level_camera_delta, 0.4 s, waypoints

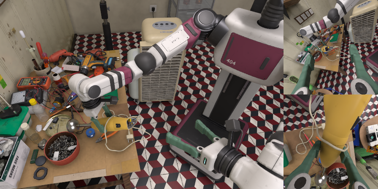R -144 650 421, 29 95 -11, -29 -2 -96, 54. L 125 462 270, -55 33 77, 83 23 51, 100. Camera 813, 0 75 66, 100 0 0

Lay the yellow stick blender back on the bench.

R500505518513468507492 L500500501
